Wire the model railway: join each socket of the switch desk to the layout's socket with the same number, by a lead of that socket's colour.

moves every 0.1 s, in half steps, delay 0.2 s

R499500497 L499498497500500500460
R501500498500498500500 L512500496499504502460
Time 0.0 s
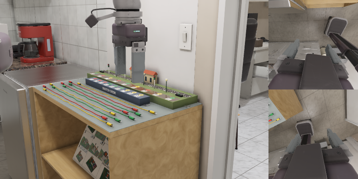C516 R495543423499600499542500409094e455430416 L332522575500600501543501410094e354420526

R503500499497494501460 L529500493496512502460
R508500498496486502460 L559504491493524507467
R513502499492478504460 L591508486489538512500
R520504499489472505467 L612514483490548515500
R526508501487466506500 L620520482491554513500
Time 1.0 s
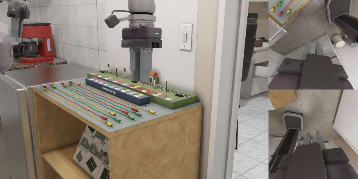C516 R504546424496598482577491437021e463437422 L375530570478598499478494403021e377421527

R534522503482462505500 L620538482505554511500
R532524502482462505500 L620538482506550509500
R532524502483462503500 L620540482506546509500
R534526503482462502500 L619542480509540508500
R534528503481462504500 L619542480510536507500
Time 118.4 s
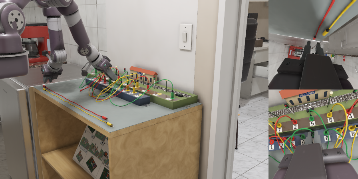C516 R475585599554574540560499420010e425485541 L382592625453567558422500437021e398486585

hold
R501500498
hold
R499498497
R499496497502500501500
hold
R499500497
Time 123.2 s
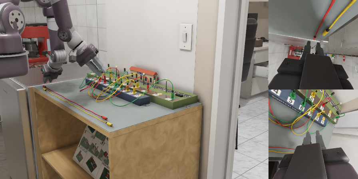C516 R464569554562578504578439487021e418458531 L382592625453567558422500437021e398486585

R499520403426478511500
R501526412430480516500
R502530422433484521500
R503534430437486526500
R503542437442488529500
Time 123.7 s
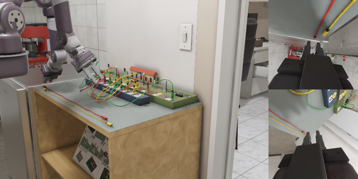C516 R464574530558575468580456541021e424464537 L382592625453567558422500437021e398486585

R506550444450488529500
R509556451466492523500
R508556459478494514500
R504546472
R502532482
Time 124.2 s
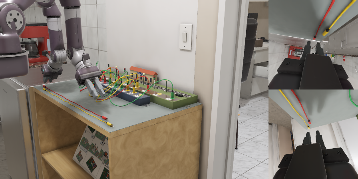C516 R466587515545568442580497560021e435481542 L382592625453567558422500437021e398486585

L498498499
R499504497
hold
hold
hold
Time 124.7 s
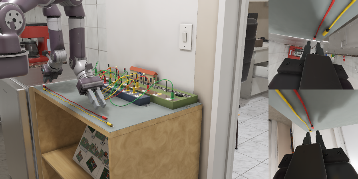C516 R467593512545567441580500561021e437485542 L382592625453567558422500437021e398486585

hold
R497498501
hold
hold
R500498500
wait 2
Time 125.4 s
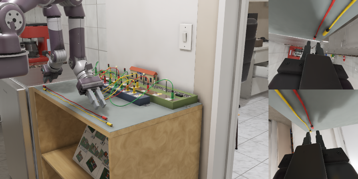C516 R467592513545567441579500561021e436485542 L382592625453567558422500437021e398486585

R504506491 L494506506
R511516483 L487514513
R517524478500498500500 L479524520500502500500
R519530474 L477530523
R513528480500498500500 L483528518
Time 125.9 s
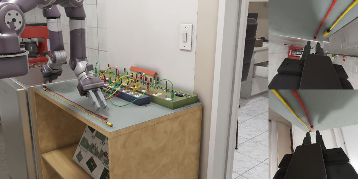C516 R468595511545567441579500561021e439488541 L380594627453567558422500437021e397488588

R508522488 L489520509
R502512494 L495514504
R499508497 L498508499
hold
hold
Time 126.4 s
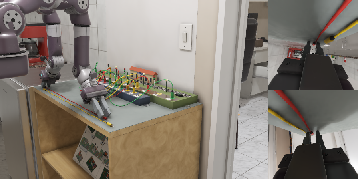C516 R471600507546567441579500562021e442493540 L377600631454567558422500438020e396493591

R498504499502500501480 L501504498500500500479
hold
hold
hold
R503502499 L497502498
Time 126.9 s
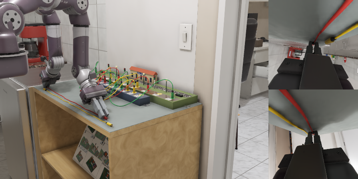C516 R471600507546567441579500562010e442493540 L377600631454566559422501438009e396494591

R498486506 L498488499498500499500
R496464517504502498500 L502470501499498497500
R486432536516506491500 L507440504503490488500
R474410557527510484500 L509420508508482481500
R468406580541514482500 L514416512512472472500
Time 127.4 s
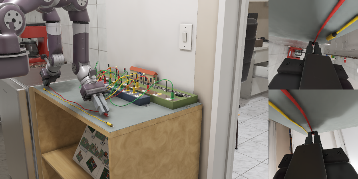C516 R470594512547568444580495560010e439485540 L378594632455568558423504436009e394487591

R468414599552516479500 L519422518514464464500
R472424614555514482500 L526430522516460458500
R473434624556510484500 L534434525517460456500
R473446631555510489500 L539438528516460458500
R471454634555510493500 L541442529516460458500
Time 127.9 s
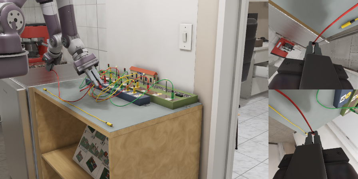C516 R463573538555579471581458540010e422461536 L384575637462575554453534419009e385467589

R471462637553512499500 L546446533515460455500
R472470635553512504500 L549452535515462455500
R474478636552514505500e484500521 L554454538514462454500e488488499
R473484638550516507500 L557454540512462453500e489486502
R472492643553518511500 L562456544514460450500e493488507
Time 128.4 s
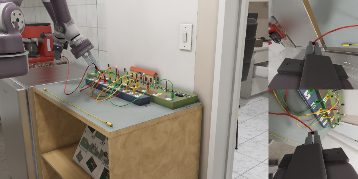C516 R456564573554584502584446507010e413457537 L397561646474581552502555416009e379459588

R473498645553520514500 L566460546514460447500
R472504643554524519500 L568464545512460446500
R472512640555524522500 L568466545510460445500
R474524634557526523500 L566474542509460443500
R477534624555528525500 L563478539509462443500
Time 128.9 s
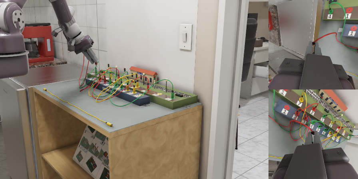C516 R450565611547583530587463467010e411467546 L414551658494583555557548433009e378458591

R478542608551524524500e502582537 L559482537509464443500
R481548590543520522500e501586532 L556486535506466444500e499512504
R486556565528514516500e499556516 L549494530504470450500e502530511
R490560544516506508500 L543502526502476458500
R495550526508502503500 L531504518503486471500
